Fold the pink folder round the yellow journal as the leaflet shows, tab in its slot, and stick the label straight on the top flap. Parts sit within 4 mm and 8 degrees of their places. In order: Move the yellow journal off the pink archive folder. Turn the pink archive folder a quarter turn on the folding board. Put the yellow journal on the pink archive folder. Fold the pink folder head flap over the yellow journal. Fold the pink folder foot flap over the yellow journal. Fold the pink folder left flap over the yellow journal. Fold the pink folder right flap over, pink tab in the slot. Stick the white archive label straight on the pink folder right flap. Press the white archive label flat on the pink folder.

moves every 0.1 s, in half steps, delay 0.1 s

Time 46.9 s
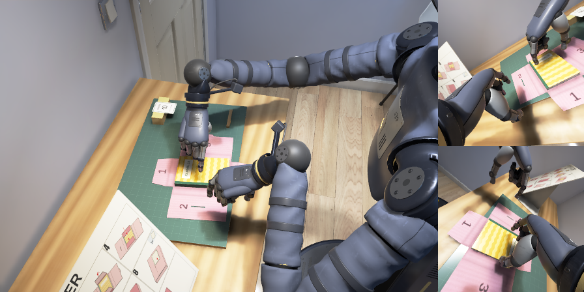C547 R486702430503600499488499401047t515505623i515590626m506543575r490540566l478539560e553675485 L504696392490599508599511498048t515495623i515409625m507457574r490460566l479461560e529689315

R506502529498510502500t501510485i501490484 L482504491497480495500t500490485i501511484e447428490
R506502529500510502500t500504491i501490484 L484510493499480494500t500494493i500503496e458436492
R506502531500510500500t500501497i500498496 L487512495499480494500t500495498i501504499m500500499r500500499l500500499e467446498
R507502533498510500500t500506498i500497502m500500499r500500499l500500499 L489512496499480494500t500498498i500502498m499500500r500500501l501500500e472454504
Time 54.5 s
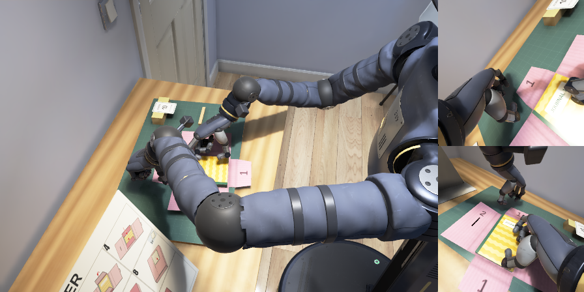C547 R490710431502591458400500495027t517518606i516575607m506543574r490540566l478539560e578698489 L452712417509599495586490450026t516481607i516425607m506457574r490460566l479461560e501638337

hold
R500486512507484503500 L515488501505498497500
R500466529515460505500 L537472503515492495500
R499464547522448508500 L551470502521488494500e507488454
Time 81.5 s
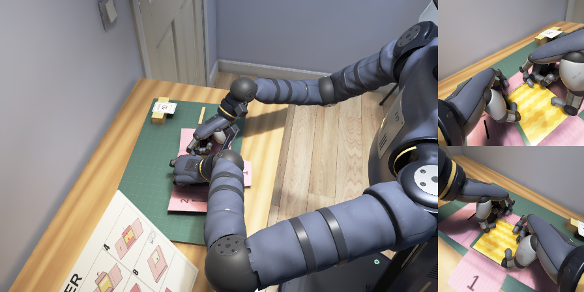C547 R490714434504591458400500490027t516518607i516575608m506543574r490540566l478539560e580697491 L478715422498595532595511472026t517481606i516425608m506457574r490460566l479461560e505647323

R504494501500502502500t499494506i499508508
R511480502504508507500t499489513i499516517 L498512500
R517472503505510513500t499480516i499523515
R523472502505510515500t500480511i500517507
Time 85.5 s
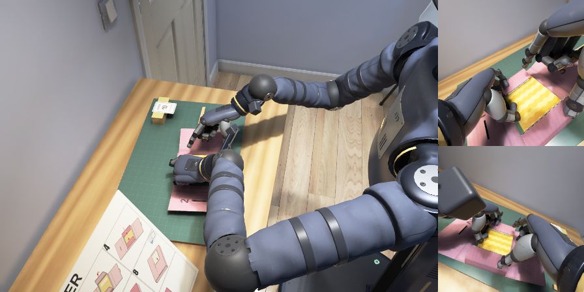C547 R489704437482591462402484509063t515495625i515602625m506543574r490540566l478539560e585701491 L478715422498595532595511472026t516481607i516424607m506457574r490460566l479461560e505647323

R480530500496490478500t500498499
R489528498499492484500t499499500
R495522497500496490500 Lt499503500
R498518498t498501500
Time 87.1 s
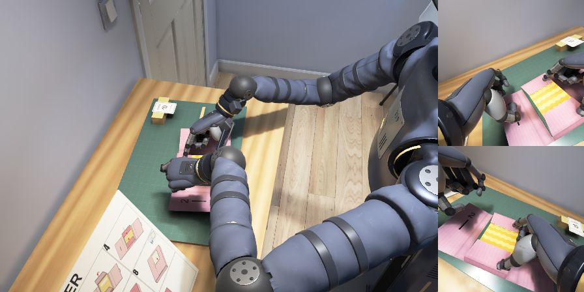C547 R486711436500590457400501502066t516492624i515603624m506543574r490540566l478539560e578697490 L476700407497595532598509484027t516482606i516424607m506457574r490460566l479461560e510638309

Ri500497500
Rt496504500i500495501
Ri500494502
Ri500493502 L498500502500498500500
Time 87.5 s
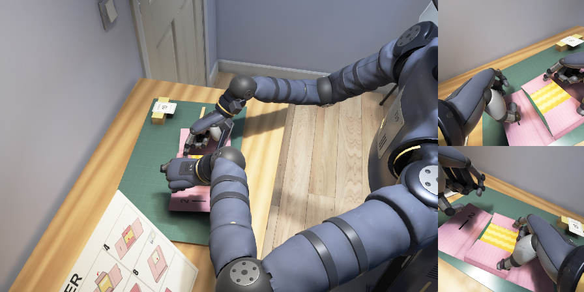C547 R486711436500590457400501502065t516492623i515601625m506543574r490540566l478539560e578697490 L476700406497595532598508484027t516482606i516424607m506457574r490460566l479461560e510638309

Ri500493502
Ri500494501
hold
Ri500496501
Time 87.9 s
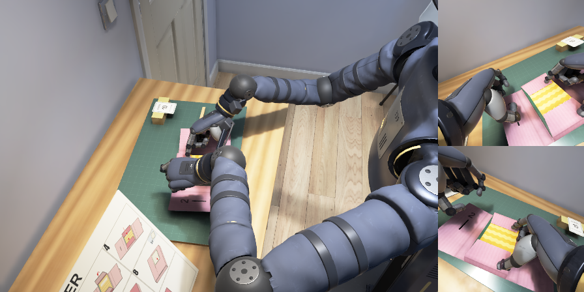C547 R486711436500590457400501502061t516493623i516594626m506543574r490540566l478539560e578697490 L476700407497595532599509485027t516482606i516424607m506457574r490460566l479461560e509638309

hold
Rt496504501
Ri499497500
Ri499498500
hold
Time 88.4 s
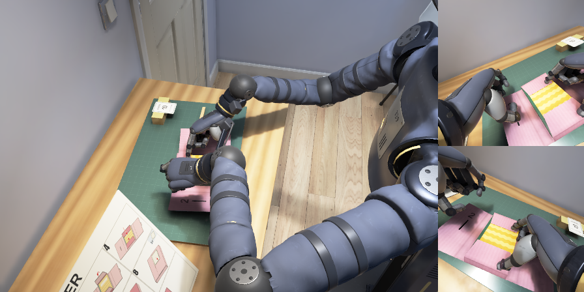C547 R486711436499590457400500502061t515492624i516594627m506543574r490540566l478539560e578697490 L476700407497595532599508485027t516482606i516424607m506457574r490460566l479461560e509638309

Rt496504500i499499500 L500500500
hold
hold
hold
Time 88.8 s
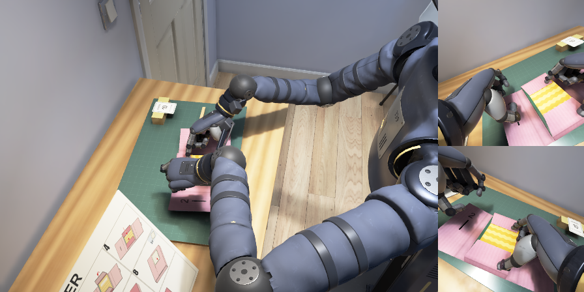C547 R486711436499590457400500502062t515492623i515594627m506543574r490540566l478539560e578697490 L476700407497595532599508485027t516482606i516424607m506457574r490460566l479461560e510638309

hold
hold
hold
hold
Ri500499500
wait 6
Ri499498501
hold
hold
Ri500499500
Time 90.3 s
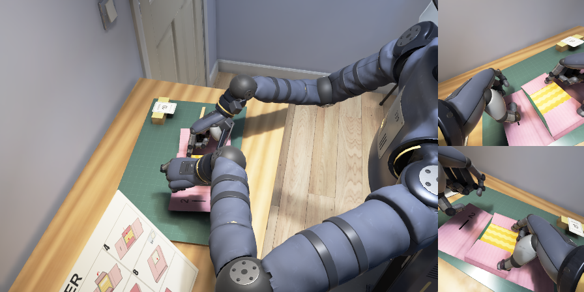C547 R486711436500590457400501502061t515493623i515593627m506543574r490540566l478539560e578697490 L476700406497595532599508485027t516482606i516424607m506457574r490460566l479461560e510638309

Ri500501499
Ri500503499 Lt508495503i500494504m500500504
Ri500504499 Lt533479503i500474508m499495524r500502510l500500502
Lt548459493i503455504m498457550r497481544l498496524
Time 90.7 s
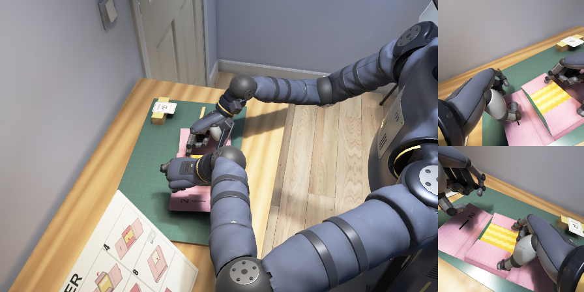C547 R486711436500590457400501502062t515493623i515595626m506543574r490540566l478539560e578697490 L476700407497595532599509485026t522479609i516420610m506457577r490460567l479461560e510638309

Lt541443477i508447488m499404531r493432551l489468543
Lt513440467i508463483m499400498r493400519l485429530
Lt491454471i507485490r496422489l484427503
Lt487475484i504494494m500487491l490456485
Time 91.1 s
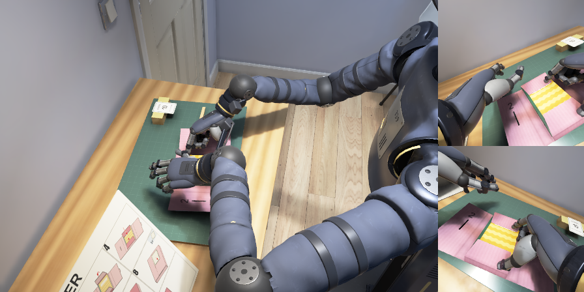C547 R486711436500590457400501502063t515493623i515597626m506543574r490540566l478539560e578697490 L476700407497595532599508485039t570413584i523362602m504357612r483378615l467409604e510638309

Lt492493497i500503504m500504503r500490491
Ri499500500 Lt497510508i492530522m499535518r500511508l499498498
Lt492525514i490564529m500581506r503557517l503529514
Lt481538510i494580517m502592472r506592491l512568502
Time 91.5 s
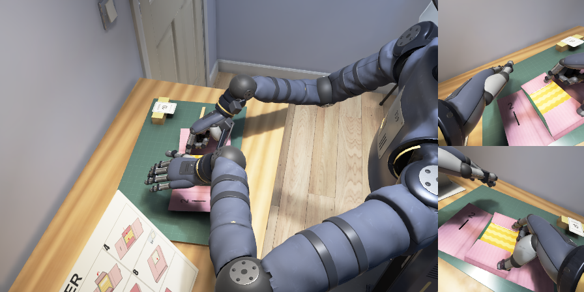C547 R486711436500590457400501502063t515493623i515597626m506543574r490540566l478539560e578697490 L476700407497595532599509485012t557404581i520378616m504376621r483369609l462384591e510638309

Lt468544498i499559502m502561454r506578457l515572472
Lt475532494m502521466r504537450l508543457
Lt486517495i501510498l505511472
Lt495505497i501505499l503500490
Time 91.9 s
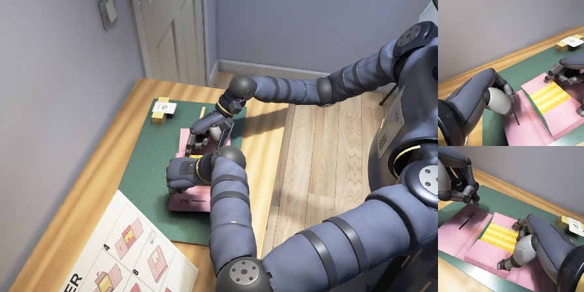C547 R486711436500590457400501502063t515493623i515597626m506543574r490540566l478539560e578697490 L476700407497595532599508485000t526451583i517449625m506456580r490460572l476461566e510638309

Lt496503498i501505499m500500495r500500497l501500496
L505502503500500502500t498502499i500502500
L537510521506492511500t498502499e492518520
L567520542514484520500e484544544
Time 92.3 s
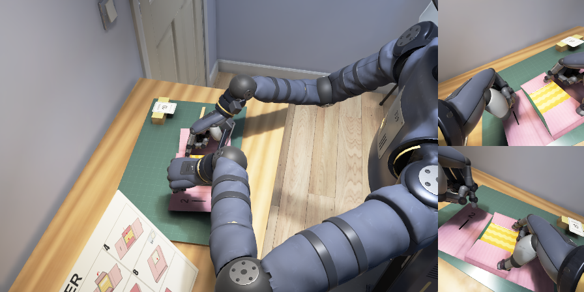C547 R486711436500590457400501502063t515493623i515597626m506543574r490540566l478539560e578697490 L477700407495594532599510486000t522455581i517453624m506456575r490459566l477461560e510638309

L567536560517480525500i500499500e479572569
Ri501501499 L548546566517480523500e483582589
R498508502502500498500 L527544544511488514500e493558565
R498510502501500496500 L513532516i500498501e501532524
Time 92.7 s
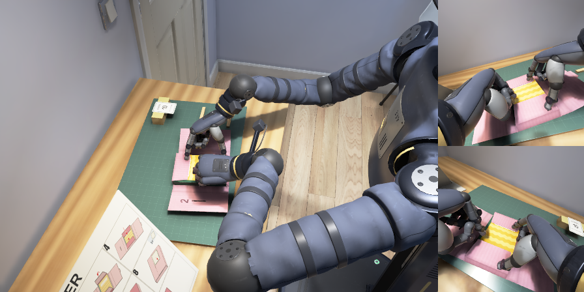C547 R486711436500590457400501502063t515493623i515598626m506543574r490540566l478539560e578697490 L489708420475588541596527502000t521456580i518454624m506456575r490460566l477462560e506651323

Ri500499500 L508522500i500498501e503518505
Ri499498501 L508512498e503510504
Ri499496501 L510508500500500500500i499499500e501506504
Rt498503500i499495501 L515504501
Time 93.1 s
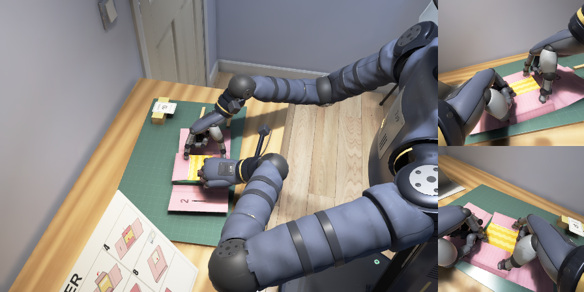C547 R486711436501591458400502502062t514494623i516598626m506543574r490540566l478539560e577697490 L491711420473587542596528503000t521456580i517450625m506456575r490460566l477462560e506656326

Ri499495501 L516504499i500503499
Rt499501500i499494501 L518502498
Rt500501500
Ri499494501
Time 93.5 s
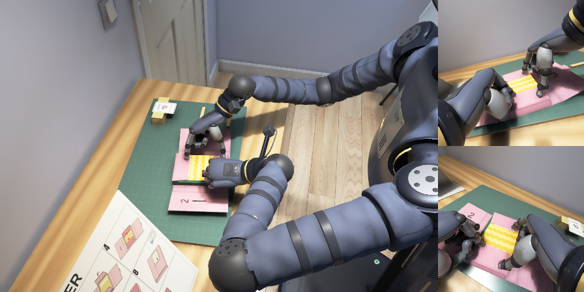C547 R486711436501591458400502502061t513494623i516596626m506543574r490540566l478539560e577697490 L494711420473587542596529503000t521456580i517449625m506456575r490460566l477462560e506657327

Rt501502500i499494501 L494498501
R502510500i499493501 L487492498i500504499
L484478493
Ri499493501 L484466481i500502499
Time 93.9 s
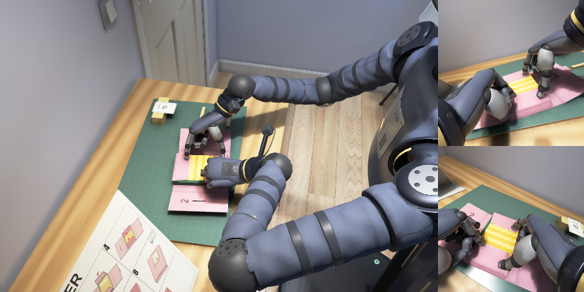C547 R486711436501591458400502502059t514495623i516595626m506543574r490540566l478539560e577697490 L493710420473587541596528503000t521456580i517453624m506456575r490460566l477462560e506657326

R504508499500500500500t501500500 L481464457495492503500i500499500e502468467
R504508499500500502500 L480472433489484504500e505470462
R504508499500502502500i499494501 L478482423487482505500i500499500e509476455
Rt501500501 L474492420487482505500i500501500e513480453
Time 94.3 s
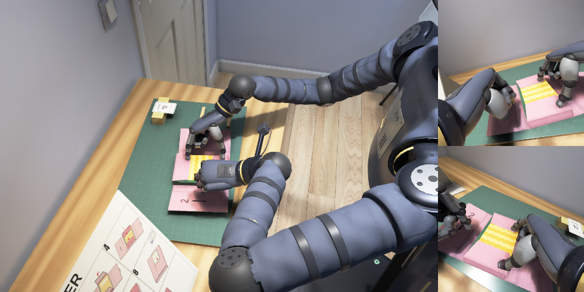C547 R486711436499591458400500502058t515495623i515592627m506543574r490540566l478539560e578697490 L489703409469588535595531508000t521456580i517453624m506456575r490460566l477462560e507651320

L470502420487482505500i500502500e516486456
Rt501500500i499498500 L469512425484482503500i500501500e515492462
L471532438484484503500i500499500e512508479
Ri499499500 L477548454486484503500e505518497
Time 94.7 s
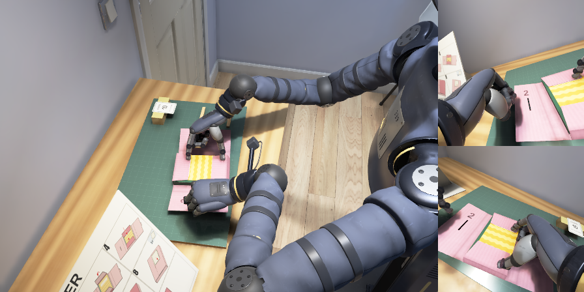C547 R486711436499591458400500502058t516495624i515591627m506543574r490540566l478539560e578697490 L482705391462590521592535517000t521456580i517454624m506456575r490460566l477462560e510648310

Ri500499500 L487536474492490502500
Ri499500500 Li500498501
Ri500501500 Li500498501
Rt499501500
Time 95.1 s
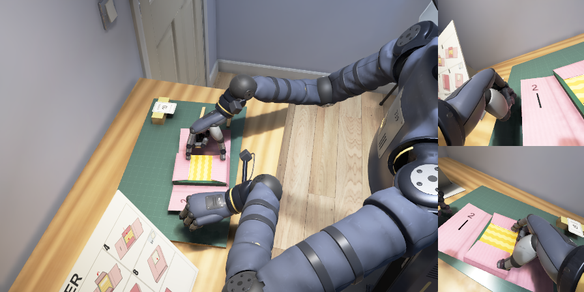C547 R486711436499591457400500502058t516495624i515592627m506543574r490540566l478539560e578697490 L480711386460591514591536520000t521456580i518454624m506456575r490460566l477462560e511650309

hold
Rt499500500i500502499
hold
Ri500503499
hold
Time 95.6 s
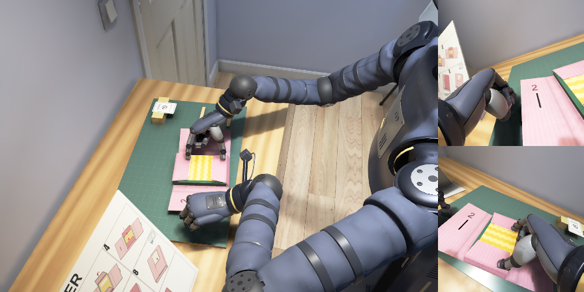C547 R486711436499591457400500502058t516495624i515593626m506543574r490540566l478539560e578697490 L480711386460591514591536520000t521456580i518453624m506456575r490460566l477462560e511650309

Ri500501500
hold
hold
Ri499499500
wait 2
Ri500498500
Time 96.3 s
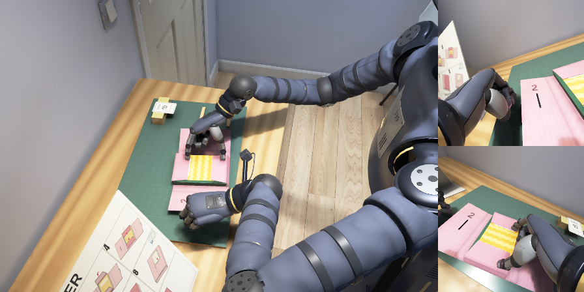C547 R486711436499591458400500502059t516495624i515594626m506543574r490540566l478539560e578697490 L480711386460591514591536520000t521456580i518453624m506456575r490460566l477462560e511650309

Rt500501500i500498501
Rt500501500
Rt500501500i500497501
Rt500500501i500498500
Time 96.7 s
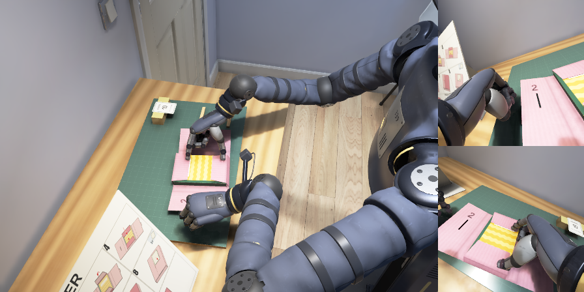C547 R486711436499591458400500502058t517495623i515593627m506543574r490540566l478539560e578697490 L480710386460591514591536520000t521456580i518453624m506456575r490460566l477462560e511650309

Rt500500501i500499500
Rt500501500
hold
Ri499500500
Rt499500500i499500500
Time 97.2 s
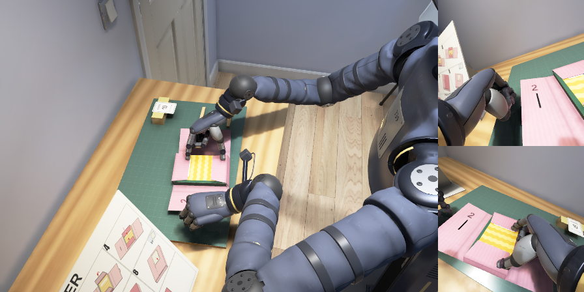C547 R486711436499591458400500502059t517495624i516593627m506543574r490540566l478539560e578697490 L480711386460591514591536520000t521456580i518453624m506456575r490460566l477462560e511650309

Ri499501500
hold
Ri500502499
Ri500502499
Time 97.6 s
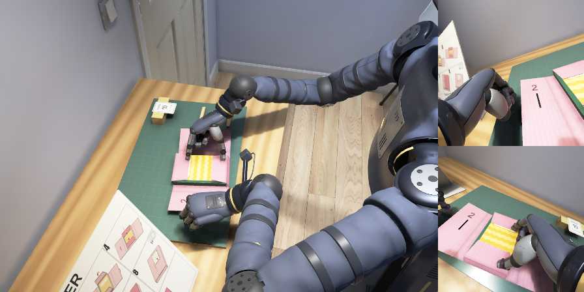C547 R486711436499591458400500502059t517495624i515594627m506543574r490540566l478539560e578697490 L480711386460591514591536520000t521456580i518453624m506456575r490460566l477462560e511650309

Ri500503499
hold
L498504500
L499518504
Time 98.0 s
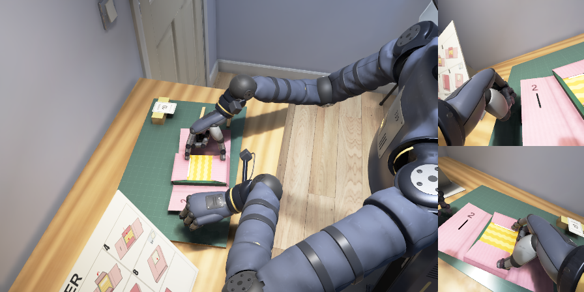C547 R486711436499591457400500502060t517495624i515596626m506543574r490540566l478539560e578697490 L480711386460591514591536520000t521456580i518453624m506456575r490460566l477462560e511650309

L500532508500498500500
Ri499500500 L501522516
L500502522
L500482520502500502500e491492514
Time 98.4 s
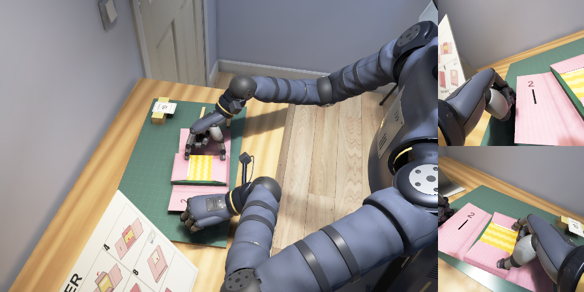C547 R486711436500591458400500502060t517495624i515596626m506543574r490540566l478539560e578697490 L480715388460591514591536521000t521456580i518453624m506456575r490460566l477462560e510654312

Ri500499500 L501470516506502501500i499500500e495484503
Ri500499500 L502462520515504501500e499484494
L501458526521506502500
L502460530525506503500
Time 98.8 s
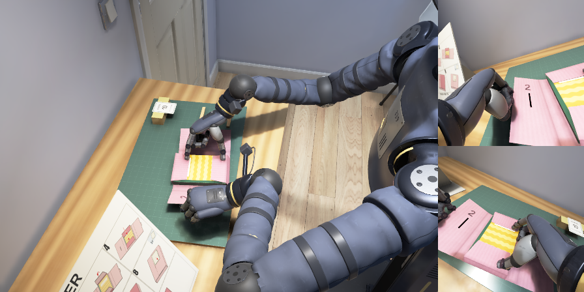C547 R486711436499591458400500502060t517495624i515596626m506543574r490540566l478539560e578697490 L480709392460589519591536522000t521456580i517452625m506456575r490460566l477462560e509651313

Ri500498500 L500464531525506503500
L501468535516506501500
Ri500498501 L500470541506508501500
Ri501497501 L501474547500508500500e482484534
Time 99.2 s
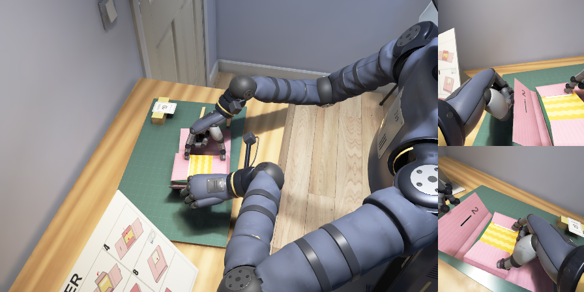C547 R486711436499591458400500502060t517495624i515595626m506543574r490540566l478539560e578697490 L480701400459584535591534524000t521456580i517452625m506456575r490460566l477462560e510650312

L501484545496508501500e483488538
L500508533496506501500
L499530516498504498500
Ri499498500 L499540506
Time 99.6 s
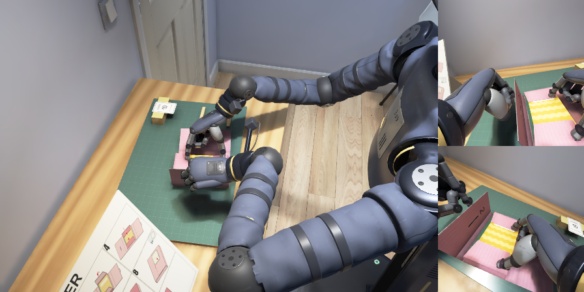C547 R486711436499590457400500502059t517495624i516594627m506543574r490540566l478539560e578697490 L481698409461585536592535518000t521456580i517452625m506456575r490460566l477462560e507649319

L501538504500502500500
Rt499501500 L499528506498502500500
Ri499497501 L500518510496502501500e495502517
L499506516496504501500
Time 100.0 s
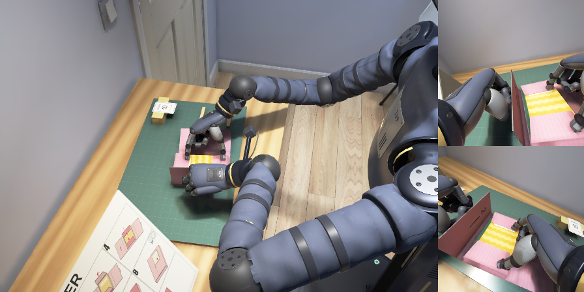C547 R486711436499591458400500502059t517495624i515594626m506543574r490540566l478539560e578697490 L481706410462585536593534516000t521456580i517452625m506456575r490460566l477462560e507653321

L500498522494506499500
Ri500497500 L501500524494508499500
Ri500498500 L500502522494508501500
Ri500499500 L500506520496508501500
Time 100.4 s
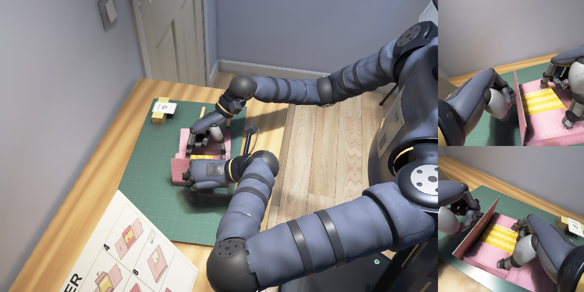C547 R486711436499591458400500502059t517495624i515594627m506543574r490540566l478539560e578697490 L481706414464587534593535511000t521456580i517452625m506456575r490460566l477462560e506653325

L500510518498508500500
L499514515500508500500
Ri500499500 L498516511500506500500
L499516506
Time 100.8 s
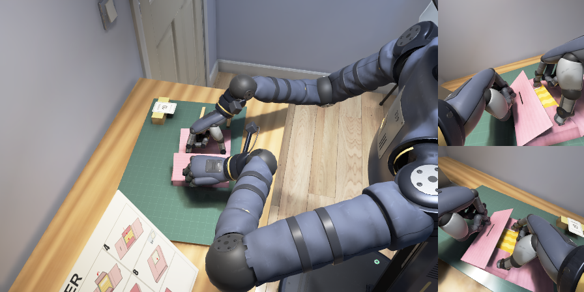C547 R486711436499591458400500502059t517495624i515594627m506543574r490540566l478539560e578697490 L481708418465587534593536505000t521456580i517452625m506456575r490460566l477462560e505653327

L501514504
L500514500
R500504500 L500516500e499500504
R500498502 L498516500500500498500i500502499e498498502
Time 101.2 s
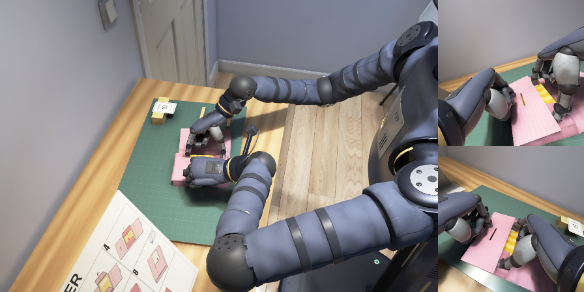C547 R486711436499591458400500502059t517495624i515594626m506543574r490540566l478539560e578697490 L481710419465587535593536504000t521456580i517451625m506456575r490460566l477462560e505655327

R499490506
R498476513
R499464516t500497501i500503500 Li500501500
R499458525t499496501i500507499 Li500499500
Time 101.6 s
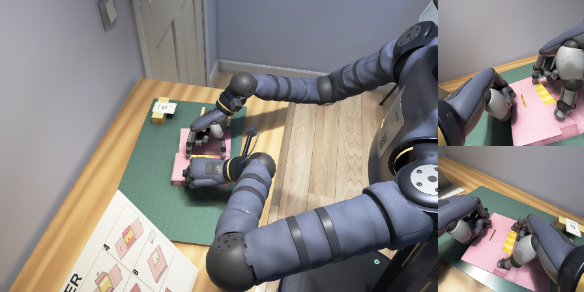C547 R487708438499591458400500502058t516496624i515593627m506543574r490540566l478539560e578696491 L481711419465587535593536504000t521456580i517452624m506456575r490460566l477462560e505654328

R500460529i500507498 Li500501500
R498474521 Li500502499
Li500501500
R498500500t500499500i500504499
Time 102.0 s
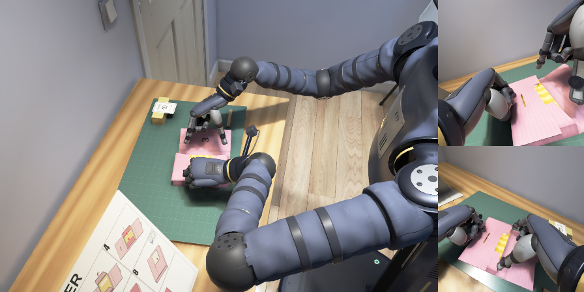C547 R487700442499591458400500502064t515492624i515598626m506543574r490540566l478539560e576693494 L481711419465587535593536504000t521456580i517452625m506456575r490460566l477462560e505654328

hold
R498500502502498500500t500505500i500500499
R496494509507490503500t500512500i500490500
R492490520511484504500t500511499i500488497
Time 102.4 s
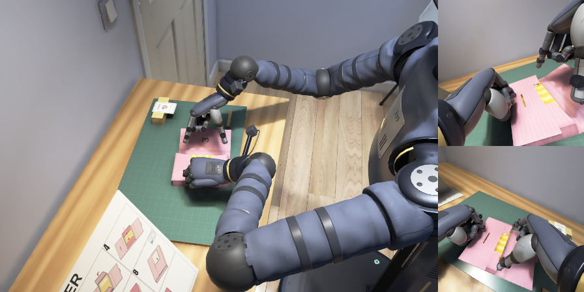C547 R487700443499591458400500502064t515493624i515600625m506543574r490540566l478539560e576693495 L481711419465587535593536504000t521456580i517452625m506456575r490460566l477462560e505654328

R491492526513482504500t500510494i500489491
R489500529515480503500t500510488i501487483
R489504529513480504500t501511484i501489486
R489506529513480506500t501509488i500497493
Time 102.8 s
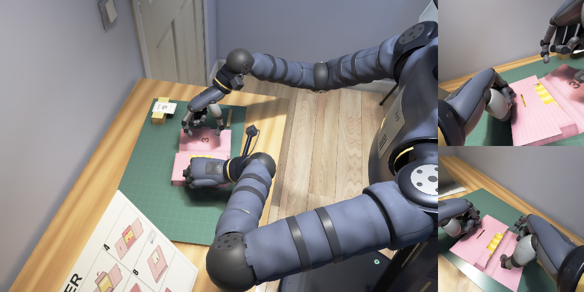C547 R485699448502595467401498488039t515509619i516582616m506543574r490540566l478539560e574688498 L481711419465587535593536504000t521456580i517452625m506456575r490460566l477462560e505654328

R492508530513480506500i500498498
R492508530514478507500t499499501i500497499
R491510528512478508500t499501501i501494498m500500499r500500499l501500499 Li500502499
R493512526512480508500t500501499i500499500m500500501r500501500l501500500
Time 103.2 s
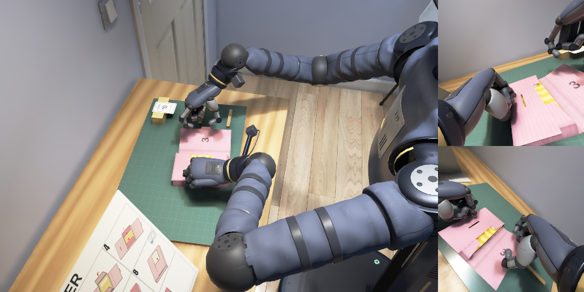C547 R484700455501597477404495472028t516517607i516576608m506543574r490540566l478539560e574685501 L481711419465587535593536504000t521456580i517452625m506456575r490460566l477461560e505654328

R493514528512480508500i500502500m500500501r500500501
R491514528512480508500r500500501 Li500501500
R491516526510480508500i500501500
R493518526510480510500 Li500502500
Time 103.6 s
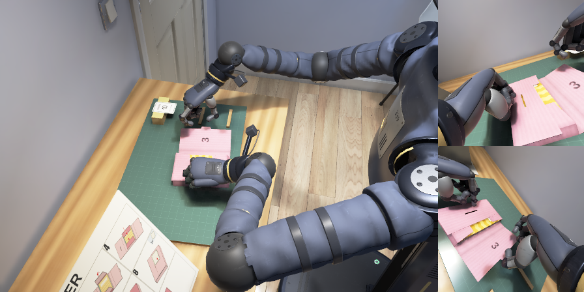C547 R482703461498599486410493457027t516518607i516575607m506543575r490540566l479539560e574683504 L481711419465587535593536504000t521456580i517452625m506456575r490460566l477462560e505654328

R494520522510478510500 Li500502499
R495522517510480510500
R498516509505488507500
Li500501500
